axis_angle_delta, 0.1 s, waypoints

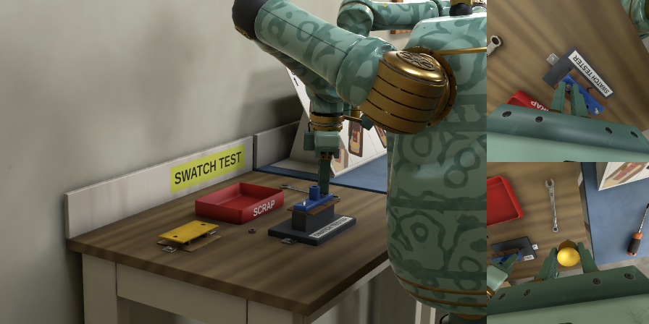R 406 -287 1061, 0 1 -100, 0 -100 -1, 37. L 354 -70 940, 1 0 -100, -53 85 -1, 12. Base. Camera -387 1345 1387, 54 -81 -24, -83 -55 1

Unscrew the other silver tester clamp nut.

right position: 0.0 0.0 0.2; rotation: -0.73 0.68 0.01 0.5; gripper: 3.2
left position: -0.2 0.0 0.2; rotation: -0.01 0.37 -0.93 1.4; gripper: 2.2
base: 0.1 0.0 0.0
